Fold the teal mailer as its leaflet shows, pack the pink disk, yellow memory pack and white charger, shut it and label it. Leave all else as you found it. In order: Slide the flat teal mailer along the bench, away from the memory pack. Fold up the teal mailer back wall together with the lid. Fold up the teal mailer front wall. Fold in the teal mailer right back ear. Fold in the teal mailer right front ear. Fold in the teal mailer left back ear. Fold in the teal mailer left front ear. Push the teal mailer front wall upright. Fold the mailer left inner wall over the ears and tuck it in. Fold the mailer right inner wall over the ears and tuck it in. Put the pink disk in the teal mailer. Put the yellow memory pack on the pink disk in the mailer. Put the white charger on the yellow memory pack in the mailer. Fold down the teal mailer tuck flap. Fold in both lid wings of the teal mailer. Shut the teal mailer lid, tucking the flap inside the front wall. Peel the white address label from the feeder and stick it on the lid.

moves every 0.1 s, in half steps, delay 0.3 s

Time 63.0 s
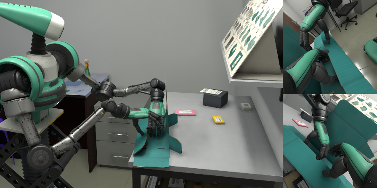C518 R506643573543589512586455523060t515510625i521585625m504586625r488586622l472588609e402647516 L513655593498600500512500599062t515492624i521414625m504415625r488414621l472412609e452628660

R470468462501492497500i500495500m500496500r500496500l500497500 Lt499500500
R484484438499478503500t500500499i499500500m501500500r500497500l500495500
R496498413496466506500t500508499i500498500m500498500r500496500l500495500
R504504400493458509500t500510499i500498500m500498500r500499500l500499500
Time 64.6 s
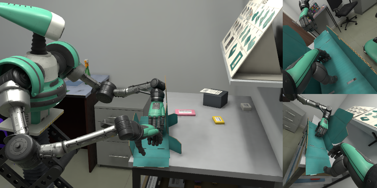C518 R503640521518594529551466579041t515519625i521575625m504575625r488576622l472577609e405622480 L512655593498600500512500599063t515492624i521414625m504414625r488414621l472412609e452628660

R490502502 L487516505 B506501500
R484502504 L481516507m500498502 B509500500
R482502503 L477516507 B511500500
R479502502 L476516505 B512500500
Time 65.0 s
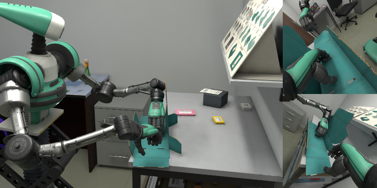C518 R503640522519594529551466579041t515519625i521575625m504575625r488576622l472577609e405622480 L512655594498600500512500599063t514492624i521414625m504413625r488414621l472412609e452628660

R480502504 L477516507m500499502 B512500500
R486500503 L481516507t501500500 B509500500
R493502503 L490516506 B505500500
R496500501 L493516505
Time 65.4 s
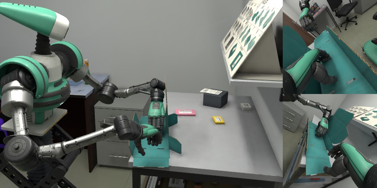C518 R503640522519594529551466579041t515519625i521575625m504575625r488576622l472577609e405622477 L513655593498600500512500599063t514492624i521414625m504414626r488414621l472412609e454630662

R498500501 Lt500499500m499499501
hold
hold
L503510501503500501500
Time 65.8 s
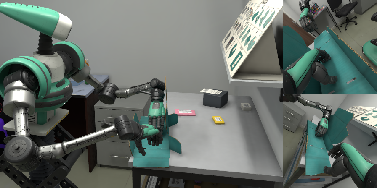C518 R503640522519594529551466579041t515519625i521575625m504575625r488576622l472577609e405622476 L512655593498600500512500599063t515492624i521414625m503414626r488414621l472412609e455631663

L503516503503500503500m501500502
L503518503
L501518504505500502500
Lm500500501
hold
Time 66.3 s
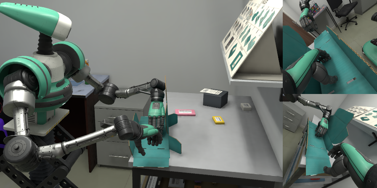C518 R503640522519594529551466579041t515519625i521575625m504575625r488576622l472577609e405622476 L513655593498600500512500599063t516492624i521414625m504414625r488414621l472412609e455631662

R511502500
R549506500500492500500 Lm499501501
R591510501500486500500 Lt499499500
R611510504500482500500
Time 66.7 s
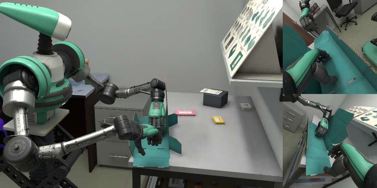C518 R504641522519594529551466579041t515519625i521575625m504575625r488576622l472577609e405622477 L513656593498600500512500599063t516492624i521414625m504414625r488414621l472412609e455631662

R612512505498482501500 Lm500501502
R601512512498484501500
R588512517500488500500
R567518534499492498500
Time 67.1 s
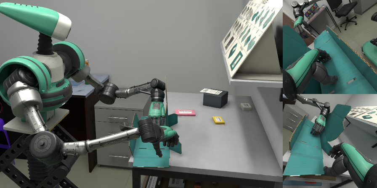C518 R525643522514594531541466585041t515519625i521575625m504575625r488576622l472577609e430619488 L513656593498600500512500599063t515492624i521414625m504414625r488414621l472412609e455631662

R546524557 Lt499499501
R519524565
R496520562 Lt499498500
R478516537
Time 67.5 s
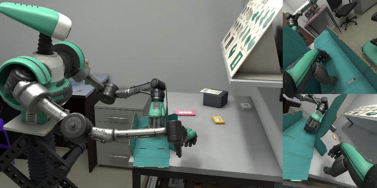C518 R538646528512594533535465587041t515519625i521575625m504575625r488576622l472577609e445610499 L513655593498600500512500599063t515492624i521414625m504414625r488414621l472412609e455631662

R468510506 Lm499502501
R461508483500500500500 Lt499499500
R456508470
R453510473497496503500e459514462
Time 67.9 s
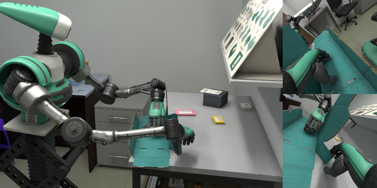C518 R535650538513594532535466587041t515519625i521575625m504575625r488576622l472577609e441617501 L513655593498600500512500599063t515492624i521414625m504414625r488414621l472412609e455631662

R452514482493492505500
R451514496489490504500
R448512510487488505500
R455508526485486506500
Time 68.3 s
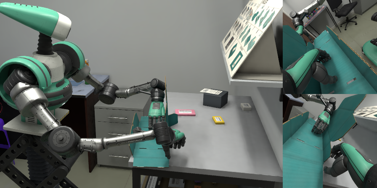C518 R524651533511595529533469589041t515519625i521575625m504575625r488576622l472577609e433621493 L513655593498600500512500599063t515492624i521414625m504414625r488414621l472412609e455631662

R460510541485486506500 Lt500497500
R467512554483486507500 Lm499497502
R470512561479484506500i502504501 Lt500496500
R479510566476484505500i503505501 Lm499493502
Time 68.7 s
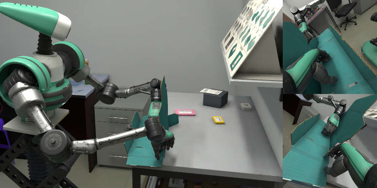C518 R515652535507597521527478594040t515519625i520572625m504575625r488576622l472577609e428622490 L512655593498600501513500599062t514494624i521415625m505419625r488414621l472412609e455631663

R488508569478486504500i502505500 Lt500495500m498491502
R497508568483488505500m500505501 Lt501495500m499488502
R506508560486490503500i499500500m501507501 L501518497i500495500m499487502
R514506552490492502500i499499500m501509501 Lt502495500m500487502l498498499
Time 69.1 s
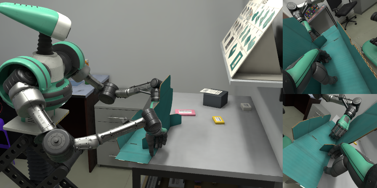C518 R510654545502600509519491598038t515519625i522575626m503570625r488576622l472577609e430622491 L513656594498600501512499599059t514493624i521418625m504422625r488414621l473412610e455631663

R516506547490494502500m501511500 Li500494501m500487502
R515504537m501512500 Lt502495500m500487502l497498499
Rm500512500 Lm500487502
Li501494500
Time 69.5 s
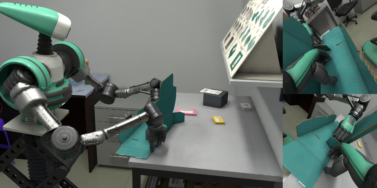C518 R511655554500600503515497599039t515519625i521575626m504570625r488576622l472577609e436622498 L513656594499600501512500599061t514492624i521415625m503417625r488414621l474413609e455631663

Rm499511501 Lm501490501
Rm499511500 Lt501499500m501490501l497499500
Rt500499500m499511500 Li502494499
Lt501500500
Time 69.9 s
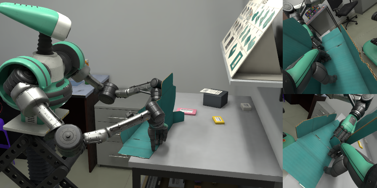C518 R512655555500600502515498599040t515519624i521575625m505573625r487575622l472577609e437621499 L513655594498600500511500599060t515490624i520416626m503414625r488414621l473412609e455631663

Rm498512500r500501499 Ll498500500
hold
Li499499500m501491502
Rt501498500r501501500 Lt501499501i499500500
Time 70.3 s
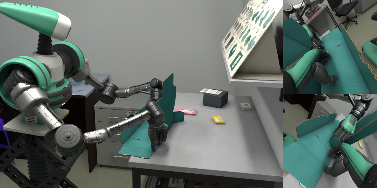C518 R512655555500600501515499599040t515519624i521575625m505574625r487575622l472577609e437621499 L513656594498600500512500599063t515491624i522412625m504414625r488414621l472412609e455631663

Li499501500l499499500
Rt501497500 Lm501491502
R500488506499498498500t501491500i500505500m499515499r501507500l500506500 Li499501500l499500500
R496468489502498499500t501484500i500511500m499522499r501512501l501508500 Ll499499500
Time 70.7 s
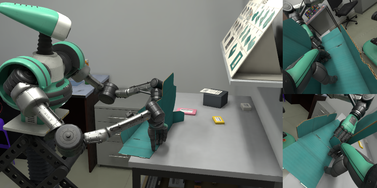C518 R511655555499600501515499599041t515520624i521575625m504576625r487575621l472577609e437621499 L513656594498600501511500599064t515492625i521412625m504414625r488414621l472413609e455631663

R495442472504500499500t500488500i500510500m499520498r501513500l501507500 Li500501500
R499422464507504497500t500495500i500506500r500507500 Lt500498500
R490418463509508496500t500501500i500501500r499501500l500502500 Li500501500l501501500
R473430465512510497500m500504499r499498500l500503500e470486456 Li500501500
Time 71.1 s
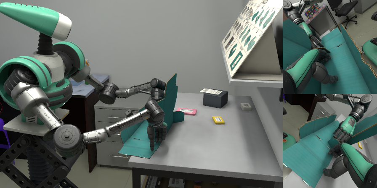C518 R510650552500600502515498599066t515507624i521584626m503592625r488586622l473585609e436620496 L513655594498600501512499599064t516492625i521413625m505414625r488414621l471411609e455631663

R446458466508512499500m500499500l500502500
R420486465506516500500m501497501 Lt499498499m500491502
R403500465506516500500m501495501
R396504466504516500500m501491501
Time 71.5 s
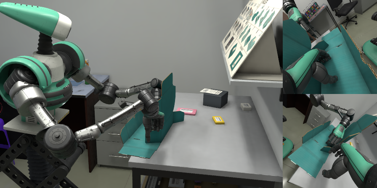C518 R504636545502600509522491597069t515508624i521585626m503597624r487587622l473588609e428618486 L513655594498600501512500599063t516492625i521414625m504414625r488414621l473412609e455630663

R397506467504518500500m501491501
R401506468504518500500
R421504475503512501500
R461502488m500499500 Lt499499501m500491503
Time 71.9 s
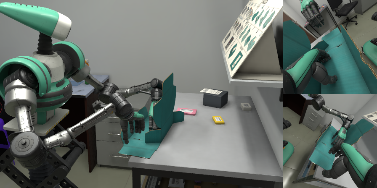C518 R481637538505599512534487593064t515508624i521585626m504589625r487586621l473588609e403616472 L513656594498600500512500599062t515491624i521414625m504414625r488414621l472412609e455631663

R492502497501502502500
Lt500500501
hold
L498514501m500491502
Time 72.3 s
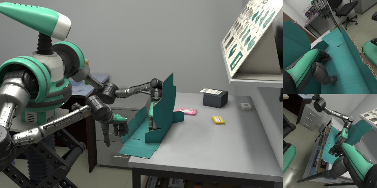C518 R470637535506599513540486591063t515508624i521585626m504586625r487586621l473588609e389609467 L513655594498600500512500599062t515491624i521414625m504414625r488414621l472412609e455631663

L498502501
R504500499 L499492503t500501500
L501488508503504503500
L504486520503508501500m500500499
L507492534503512501500m500507498
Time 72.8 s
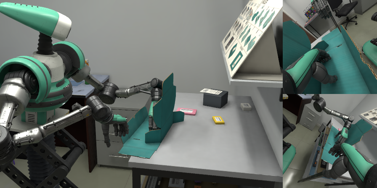C518 R471637534505599513540486591063t515508624i521585626m504586625r487586621l473588609e389609467 L513655594497600501512500599064t515491625i521414625m504410627r488414621l472412609e455630663

L510498541501516502500m500508498
L510500541501516502500
L510500541501514502500
L510502541501514502500
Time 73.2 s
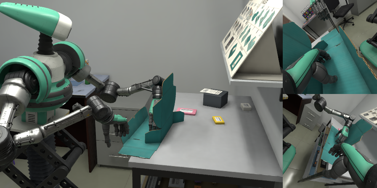C518 R471637534505599513540486591063t515508624i521585626m504586625r487586621l473588609e389609467 L514653598497600502517498599065t515492625i521414625m504408627r488414621l472412609e457629664

L508506536500514500500
L505512524502510499500
L503518512
L501522504
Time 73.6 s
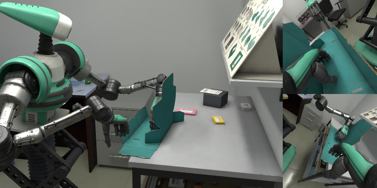C518 R471637534505599513540486591063t515508624i521585626m504586625r487586621l473588609e389609467 L516653608495600503529499596063t515492625i521414625m504414626r488414621l472412609e458625667

L501522502
hold
L501520502
hold
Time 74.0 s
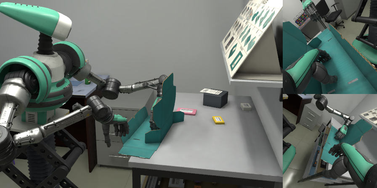C518 R471637534505599513540486591063t515508624i521585626m504586625r487586621l473588609e389609467 L517655610496600502533499595062t515492625i521414625m504414624r488414621l472412609e458625667

Lt500500499
Lm499501502
R504500499 L500520500 B500501500
R505500496 L501520497 B499503499
R506500493500498500500 L503520497 B498504498
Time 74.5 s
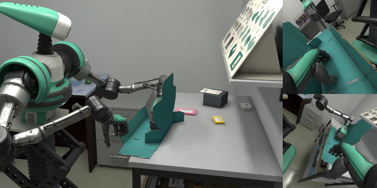C518 R471637534505599513540486591063t515508624i521585626m504586625r487586621l473588609e389609467 L517655610496600502533500594063t515492624i521414625m504414624r488414621l472412609e458626667

R507500491 L504520494 B497505498
R508500488 L503518492m499499503 B497507497
R509500486 L505518490505498502500t500499501m499499503 B496508497
R511500485500498500500 L505520490505496502500 B496509496
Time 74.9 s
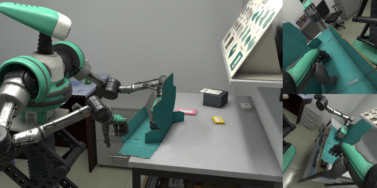C518 R470637534506599513540486591063t515508624i521585626m504586625r487586621l473588609e388609468 L517655610496600501533500594062t515492624i521415625m504415624r488414621l472412609e458626667

R513500484 L504520488 B496511496
R512500482 L505520485m499498503 B495512496
R514500482498498501500 L507520484m499497503 B494512495
R513500478 L507520484504496500500m499496503 B494513495
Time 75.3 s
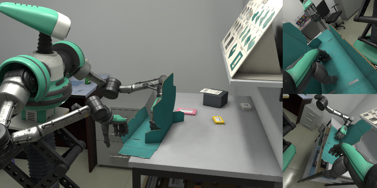C518 R470637534506599513540486591063t515508624i521585626m504586625r487586621l473588609e387609471 L516655610496600501533500594062t515492624i521415625m504416625r488414621l472412609e459625668

R512502476500498500500 L505520481 B494514495
R516502474500498500500 L507520480505496502500m500495502 B494514494
R516500476501498502500 L507520480 B494515494
R516500474501498502500 L506520478507496502500t500500499m500494502 B494515494
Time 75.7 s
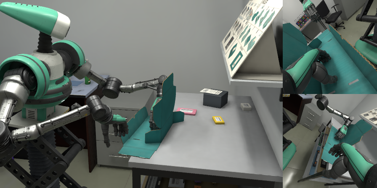C518 R470637534506599513540486591063t515508624i521585626m504586625r487586621l473588609e385609477 L516655610497600500533501594061t515492625i521415625m504416626r488414621l472412609e460625671

R516500474500498500500 L506520478 B493515494
R516500474500498500500 L506520478505496502500 B493515494
R513502473500498500500 L506520478m499493502 B493515494
R514502475498498501500 L505520479 B494515494
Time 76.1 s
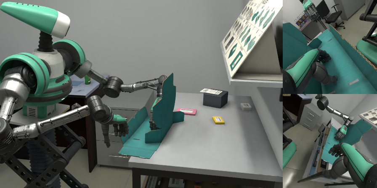C518 R470637534505599513540486590063t515508624i521585626m504586625r487586621l473588609e382610486 L517655610496600501534500594061t515492624i521415625m504417625r488414621l472412609e461624673

R514502475498498501500 L505520479506496500500t500500501m500492502 B494515494
R514500475500498500500 L505520479m500491502 B494514495
R515500477500498500500 L505518481505498502500 B494513495
R513502478500498500500 L503520481505498502500m500491502 B494512495
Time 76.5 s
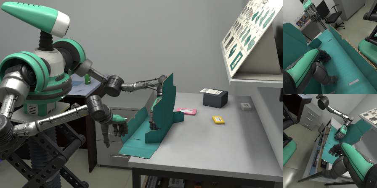C518 R470637534506599513540486590063t515508624i521585626m504586625r487586621l473588609e381610492 L516655610496600501534501594061t515492624i521415625m504417625r488414621l472412609e462624675

R511502479500498500500 L503520481t500501500m500491502 B495511495
R510500481 L502520484m500490502 B495510496
R510500483500498500500 L502520484503498503500 B496510497
R509502486 L501520487m500489502 B496509497
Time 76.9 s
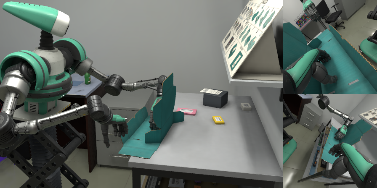C518 R470637534506599513540486590063t515508624i521585626m504586625r487586621l473588609e380611499 L516655610497600502533500594061t515492625i521415625m504417625r488414621l472412609e463623677

R508502488 L500520489m500489502 B497507497
R507500491 L501520491m500489502 B498505498
R505500491 L499520492m501488502 B498504498
R505502491 B499503499
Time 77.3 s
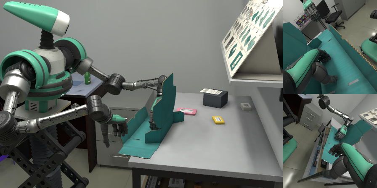C518 R470637534506599513540486591063t515508624i521585626m504586625r487586621l473588609e380611504 L516655610496600501533500594061t515491625i521415625m504416625r488414621l472412609e463622678

Lt500501500
Lm501487502
L497520497505500502500t500502499
Lt500503499
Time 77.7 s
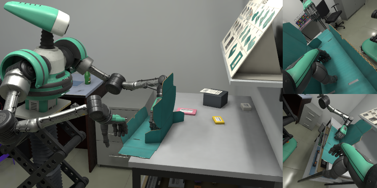C518 R470637534506599513540486590063t515508624i521585626m504586625r487586621l473588609e380611505 L516655610496600501533500594061t515491625i521415625m504415625r488414621l472412609e464621678

Lt500502500m500487503
Lt500500501m500487503
L497518499m500487503
hold
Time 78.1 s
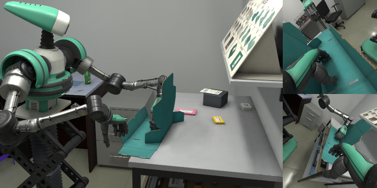C518 R470637534506599513540486590063t515508624i521585626m504586625r487586621l473588609e380611505 L516655610496600501533500594063t515493624i521415625m504415625r488414621l472412609e464622678

Lt500499500
L497520499m500487502
L502502499500500500500
L501508497503500501500
L500518496507500502500
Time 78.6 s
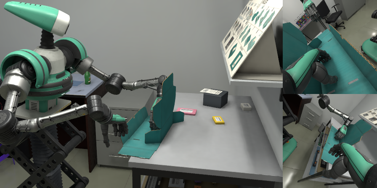C518 R470637534506599513540486590063t515508624i521585626m504586625r487586621l473588609e380611505 L516655610496600501533500594063t515492625i521415625m504415625r488414621l472412609e464622678

L499522498m499497501
Lm499498501
Lm499500501
Lm499501501
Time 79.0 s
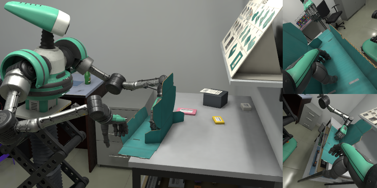C518 R470637534506599513540486590063t515508624i521585626m504586625r487586621l473588609e380611505 L517655610496600501533501594066t515492625i521415625m505407626r488414621l472412609e464621678

Rt500502500i500499500m500499500r500499500 Lm499503501
R506502510502516495500t500506500i500495500m500495500r500495500l500496500 Lm499504501
R513502523506540489500 L501520502507498502500m499505501
R514504531508552486500t500503500i500499500m500499500r500496500l500496500 Lm499506501
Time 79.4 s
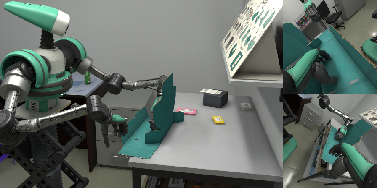C518 R470637534506599513540486590062t515508624i521585626m504586625r487586621l473588609e380611505 L517655609496600500534501594067t515493625i521415625m504407626r488414621l472412609e464621678

R515504533508556486500t500511499i500495499m500498499 Lm499507501
R517504532509556484500t500501500i500499500m500499500 Lt500498500m499508501
R518504534509556484500t500499500 Lm500509501
R517504536509554484500e466510511 Lm500510500
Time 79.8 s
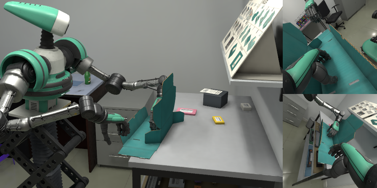C518 R472637539517598513564479574054t515513624i521582626m504582625r487581621l473583610e372610504 L516655609496600501533501594067t515493625i521415625m504408625r488414621l472412609e464621678

R515502539509554484500e477552528 Lt500497499m500511500
R515504537509554484500e489594554 Lm500511500
R518504536509556484500 Lm500512500
R520504535507556484500 Lt499497500m500512501
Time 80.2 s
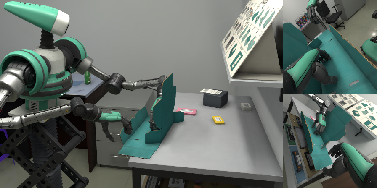C518 R476638547535593507586465537052t515514624i521580626m504581625r487581621l473583610e361612507 L516655609496600501533501594066t515493624i521415625m504410625r488414621l472412609e464621677

R518504536507556484500 Lm500512501
R515516528506546487500
R510534520503532492500 Lt500500501
R506554510501516497500
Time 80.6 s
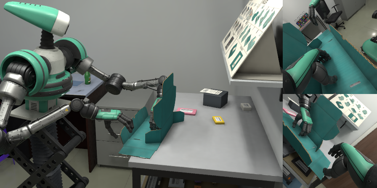C518 R479638553546589498589454503052t515514624i521580626m504581625r487581621l473583610e361631520 L516655609496600501533501594062t515491624i521415625m504413625r488414621l472412609e464622677

R502564506
R503562501
R504550500 Lt501501500
R504530500 Lm500507500
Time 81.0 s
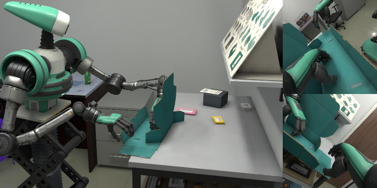C518 R481648556549587491585450484052t515514624i521580626m504581625r487581621l473583610e360644540 L516655609496600501533500594060t514490625i521415625m504416625r488414621l472412609e464621677

R504512500 Lt501501500m500506500
hold
Lt501501500m500505501
hold
